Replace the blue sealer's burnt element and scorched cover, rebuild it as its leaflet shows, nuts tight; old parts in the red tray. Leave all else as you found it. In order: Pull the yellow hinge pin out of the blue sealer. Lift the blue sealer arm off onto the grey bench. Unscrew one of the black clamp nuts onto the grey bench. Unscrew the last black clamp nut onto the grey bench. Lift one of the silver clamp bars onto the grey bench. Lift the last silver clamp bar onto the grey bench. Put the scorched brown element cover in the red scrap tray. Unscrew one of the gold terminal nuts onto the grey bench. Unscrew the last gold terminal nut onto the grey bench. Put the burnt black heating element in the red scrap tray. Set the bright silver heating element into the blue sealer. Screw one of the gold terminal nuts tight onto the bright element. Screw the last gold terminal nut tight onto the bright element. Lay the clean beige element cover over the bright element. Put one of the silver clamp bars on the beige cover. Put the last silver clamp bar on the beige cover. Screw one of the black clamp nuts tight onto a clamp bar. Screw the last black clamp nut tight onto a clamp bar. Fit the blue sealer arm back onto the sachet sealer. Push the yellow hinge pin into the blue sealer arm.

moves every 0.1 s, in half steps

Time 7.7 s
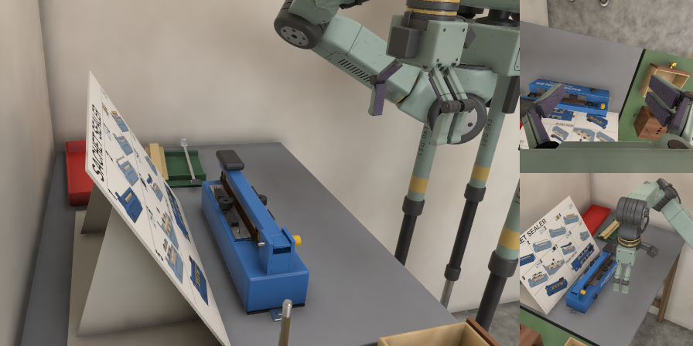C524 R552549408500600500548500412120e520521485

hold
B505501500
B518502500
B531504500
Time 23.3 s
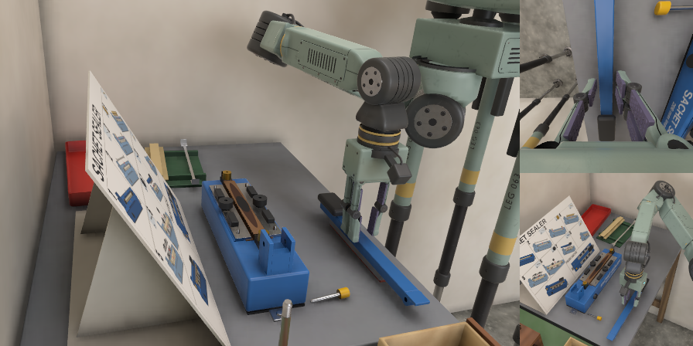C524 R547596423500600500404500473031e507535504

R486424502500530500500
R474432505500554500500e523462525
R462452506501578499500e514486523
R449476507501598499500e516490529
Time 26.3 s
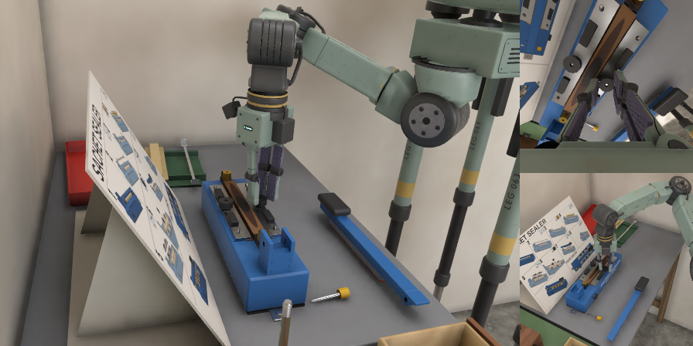C524 R503588431500600500563500578023e515534520

R501500501500378500500e480552497
R501500501500380500500
R501500501500376500500e494516497
R501500501500378500490e499504499
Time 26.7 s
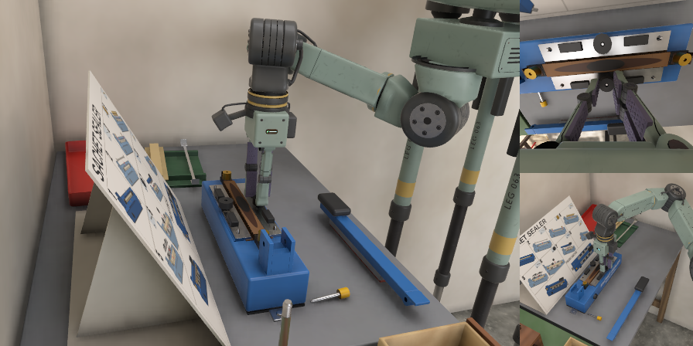C524 R503588431499600500479500598022e512542520

R501500501500380500500e504492504
R500500503501378499500
R500500503501378499500e501496501
R500500503501382499500e500498500
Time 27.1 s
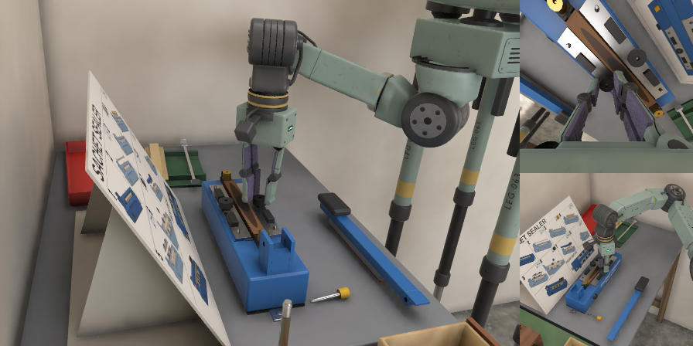C524 R503588430500600500410500544022e512542519

R500500503500380500500e504492504
R498500504500378500500e501500501
R497500503500380500500e500502500
R497500503500378500500e500500500
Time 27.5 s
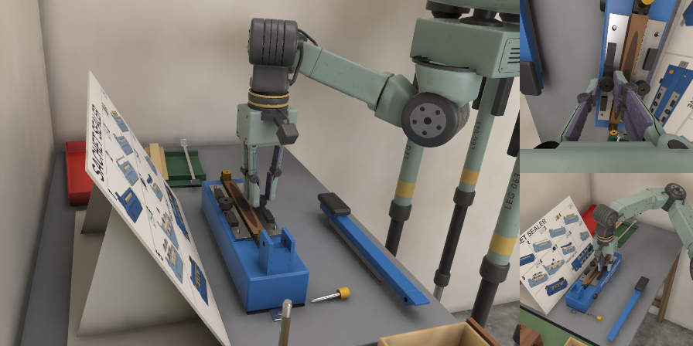C524 R504588431500600500415500448022e512542520

R497500503500380500500e503492500
R497500503500378500500e503494500
R496500501500380500500e497508497
R497500500500380500500e500498500
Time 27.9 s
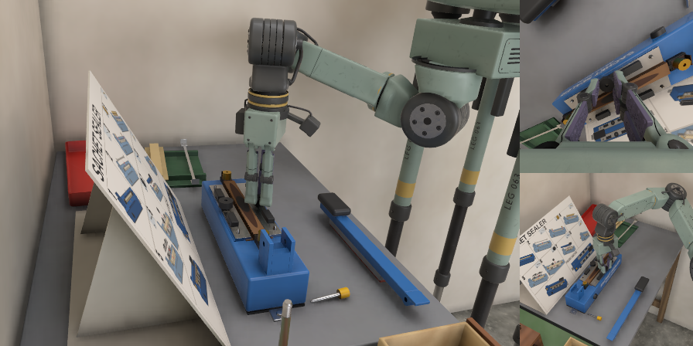C524 R504588431500600500476500403022e512542520

R497500500500380500500e500496500
R497500500499380501500e503494503
R497500500499378501500e497508497
R497500500499386501500
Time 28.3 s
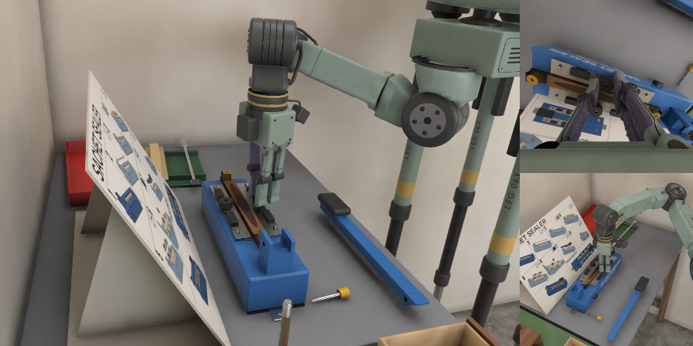C524 R503588431500600500569500428022e512542519

R499500499499430499500
R499500499499474499500
hold
hold
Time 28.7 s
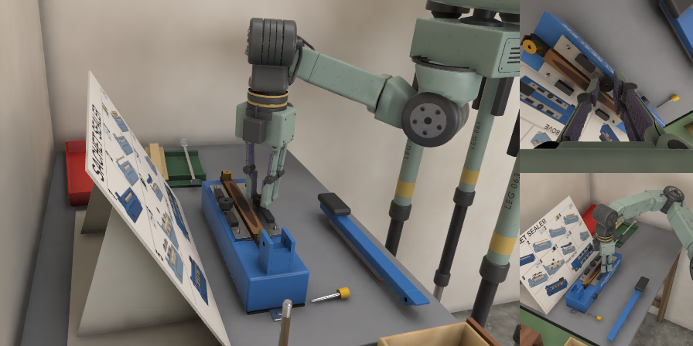C524 R503588431500600500588500453022e510545519

R499500499500548500510
R499500499500594500507
R500500500500614500500e517456509
R500500500499614501500
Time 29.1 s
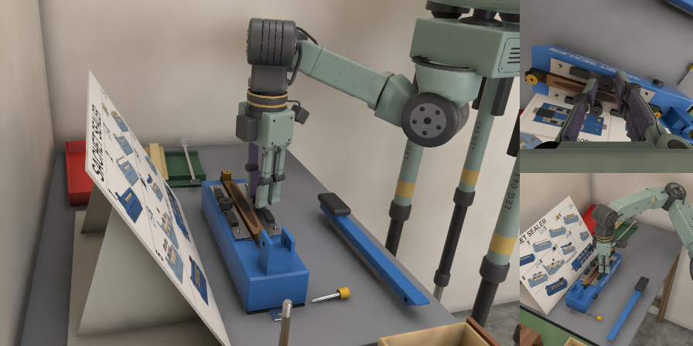C524 R503588431500600501560500420029e512540520

R500500500500616500500
R500500500500616500500
R499500501500614500500e510478502
R500498500500616500500e507486502
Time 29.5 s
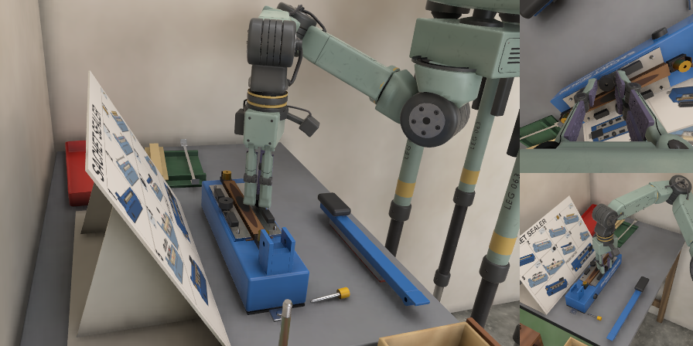C524 R503588431500600500469500405029e515532520

R500500500500614500500e500500500
R500500500500614500500e501496501
R500500500500612500500e499504501
R500500500500614500500e501500501
